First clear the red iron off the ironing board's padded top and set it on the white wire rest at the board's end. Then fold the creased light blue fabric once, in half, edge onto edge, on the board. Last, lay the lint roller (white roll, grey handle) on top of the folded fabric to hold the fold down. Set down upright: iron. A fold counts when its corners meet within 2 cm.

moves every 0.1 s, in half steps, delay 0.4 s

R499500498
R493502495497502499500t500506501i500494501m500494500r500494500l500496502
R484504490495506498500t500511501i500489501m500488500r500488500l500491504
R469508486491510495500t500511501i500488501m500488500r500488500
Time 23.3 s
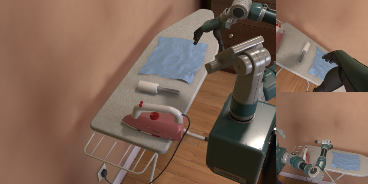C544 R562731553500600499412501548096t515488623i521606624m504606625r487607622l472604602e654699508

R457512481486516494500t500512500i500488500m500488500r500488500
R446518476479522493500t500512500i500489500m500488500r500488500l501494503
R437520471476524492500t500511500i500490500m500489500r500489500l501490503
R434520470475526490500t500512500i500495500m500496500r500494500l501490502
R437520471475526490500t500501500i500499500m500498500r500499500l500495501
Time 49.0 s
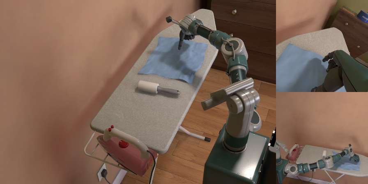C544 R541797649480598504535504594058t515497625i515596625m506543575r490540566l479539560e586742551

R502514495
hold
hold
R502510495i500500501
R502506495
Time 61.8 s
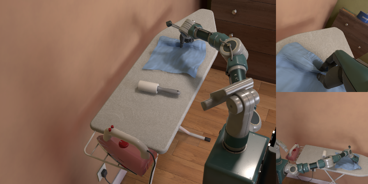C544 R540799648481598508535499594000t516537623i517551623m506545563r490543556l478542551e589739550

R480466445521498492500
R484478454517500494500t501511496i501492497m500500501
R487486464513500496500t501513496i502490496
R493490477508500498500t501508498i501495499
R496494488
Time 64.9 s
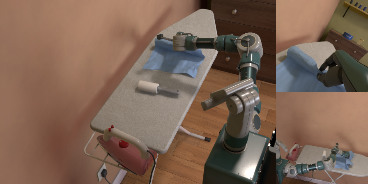C544 R532787624491592538531467589000t515537624i517552625m506546563r490543556l478542551e603732546

R489528465
R491520473
R496510482
hold
hold
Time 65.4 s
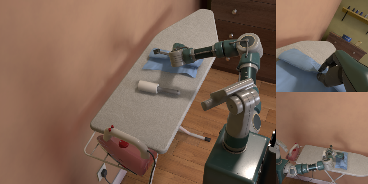C544 R528794612492591541529463588000t515537624i517552625m506546563r490543556l478542551e601733547

hold
hold
hold
R500498500
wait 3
R509494505500498500500
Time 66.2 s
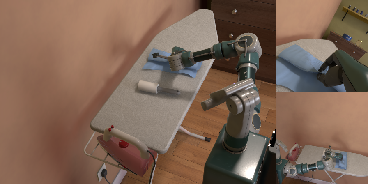C544 R528796610491591541529463588000t515537624i517552625m506546563r490543556l478542551e600733547

R515490513500494500500e521510498
R520492519500494500500e523510497
R520498519500494500500
R517502516500494500500
R516506514503494501500
hold
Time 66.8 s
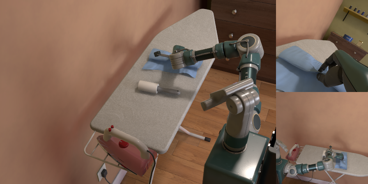C544 R530795613490591540526463589000t515537624i517552625m506546563r490543556l478542551e604734546

R504502500500500500500
hold
hold
hold
hold
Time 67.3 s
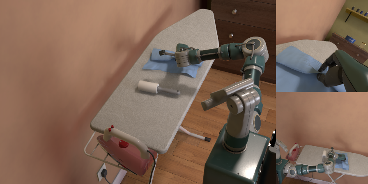C544 R533796616489591540523463590000t515537624i517552625m506546563r490543556l478542551e608737546

R498498501500502500500
R495498503500504500500
R494498501500504500500
hold
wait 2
Rm500499500
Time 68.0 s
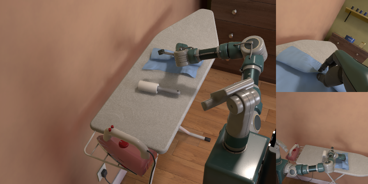C544 R532796617490591540525463590000t515537624i517552625m506546563r490543556l478542551e605735547

Rt501504498i500499499m500499503r500499502l500499501
Rt500495500i498508501r500498506l501498505
Rt500490501i498514501m500499509r500499506l501497506
Rt500489501i498514501m500499508r500499504l501499506
Rt500494500i499508500r500500502l500500504
Rr500500502
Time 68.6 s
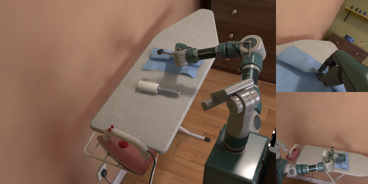C544 R532796617490591540525463589000t515537624i517552624m506545565r490542557l478541552e605735547

Rm500500501r500500502
Rm500500501r500500502
hold
Rr500499501
Rr500499501
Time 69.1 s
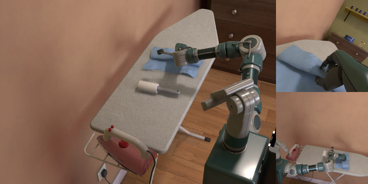C544 R532796617490591540525463589012t515528624i515566625m506544574r490541565l479539559e605735547

hold
R501494497
R498482492
R497468486
R494452479497500499500
R489444474493502499500
R481440467483502497500
R478444460472504494500
R474446457465506493500
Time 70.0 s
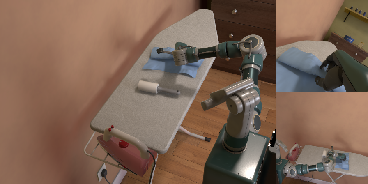C544 R531792615490591540525463589013t515528624i515566625m506544574r490540566l479539559e606734546

R472450458465506493500
R474456461465504493500
R478462464470504493500
R484470472478502495500
R490480480486502498500
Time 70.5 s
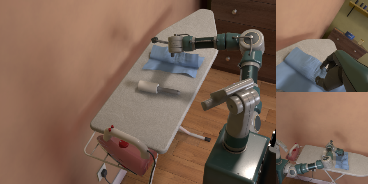C544 R526778606495598521528482594013t515528624i515566625m506544574r490540566l479539559e599722543

R497490490
hold
hold
hold
hold
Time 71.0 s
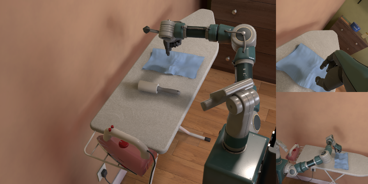C544 R521770598500600500530500595013t515528624i515566625m506544574r490540566l479539559e592717542

Rt500498501i500503501m500500502
Rt499489502i500513502m499500513
Rt500476502i504526502m498516537
Rt500467499i504529499m499539546
Rt501471497i507525497m499561535
Ri506515497m502546515
Rt500493498m502526501
hold
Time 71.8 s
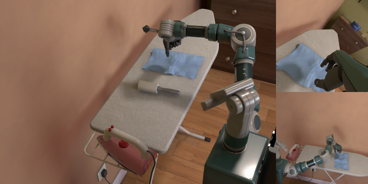C544 R521770598500600500530500595042t515511627i517586628m505549601r490540566l479539559e592717542

Ri500499500m500502499
R497500490t500505501i500494501m500494500
R490502480t500509501i500489500m500488500
R480504463500498500500
R470508448t500506500m500495500
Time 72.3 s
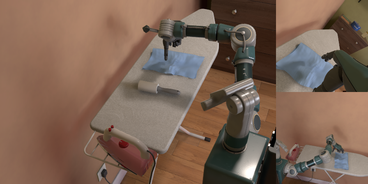C544 R521770598500600500530500595096t515488623i524605625m506605625r490540566l479539559e592717542

R461514435500498500500t500504500i500501499m500498500
R453516423500496500500t500509501i500498501m500495500
R448518417t500502500i500501500m500499500
R448518417500496500500
R452516421i500501500
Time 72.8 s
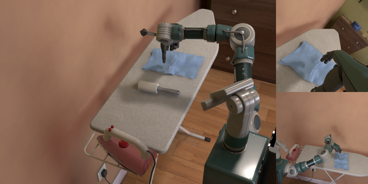C544 R517772590500600500529500596081t515498624i524593625m506594625r490540566l479539559e589715541

R458514429498498501500m500501500
R468510444498498501500
R477508462e478504500
R487504478e490512507
hold
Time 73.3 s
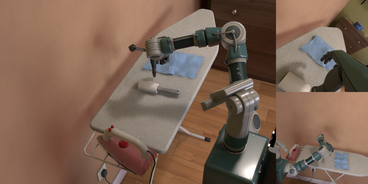C544 R504777570500600500527500596077t515501624i524593625m506593625r490540566l479539559e578710538

hold
hold
R501500497t500502500i500501500m500499500
R501510497500502500500
R499524498500506500500t500510501i500497500m500495500r500500499
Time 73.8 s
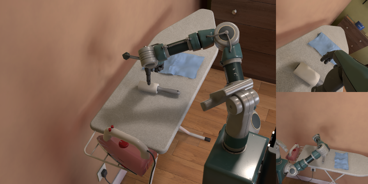C544 R499779563500600500526500597078t515501624i524593626m506593625r490540566l479539559e575711538

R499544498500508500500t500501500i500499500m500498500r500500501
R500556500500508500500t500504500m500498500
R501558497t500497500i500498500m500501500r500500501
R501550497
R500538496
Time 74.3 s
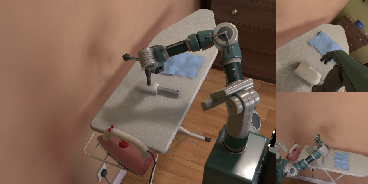C544 R499784563500600499529501596069t515507625i524592626m506590625r490540565l479539559e572712538

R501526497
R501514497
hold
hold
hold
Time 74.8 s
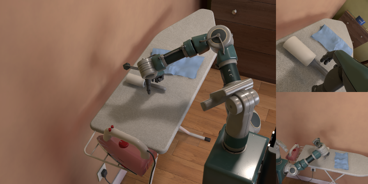C544 R499796563500600499531501595072t515504625i524590626m506590625r490540566l479539559e569716540

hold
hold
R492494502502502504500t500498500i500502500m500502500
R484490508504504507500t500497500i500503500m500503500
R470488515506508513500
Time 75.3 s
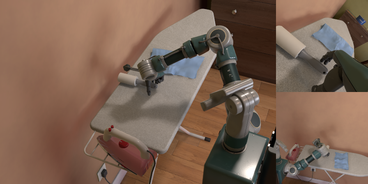C544 R499797564500600499531501595072t515504625i524590626m506590625r490540566l479539559e569716540

R461486521506510517500
R454488525506508517500
R451490527507508514500
R450498525504506509500
R453504523503502505500
